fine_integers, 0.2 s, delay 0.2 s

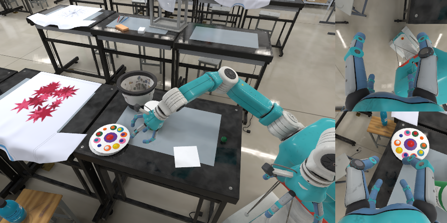R 648 -507 949, 60 -25 -76, -76 -45 -46, 69, tips 0 -42 123, 40 0 123, 0 40 123, -39 0 123. L 417 -34 1050, 0 0 -100, 0 -100 0, 126, tips 0 73 123, 73 0 123, 0 -73 123, -73 0 123. Camera 803 6 1563, -35 -64 -68, -88 47 1
64770,-50719,94892,-23533,15590,-10265,6888,0,-4238,12332,3960,0,12278,0,3991,12254,-3935,0,12281,41724,-3402,104958,31416,9,-30,12610,0,7273,12311,7279,0,12308,0,-7279,12309,-7280,0,12308

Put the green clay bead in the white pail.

58737,-49053,98500,-25267,11716,-8774,6035,0,-3833,12277,3750,0,12258,0,3647,12234,-3645,0,12248,41726,-3407,104951,31415,8,-6,12610,0,7273,12311,7280,0,12308,0,-7279,12309,-7280,0,12308
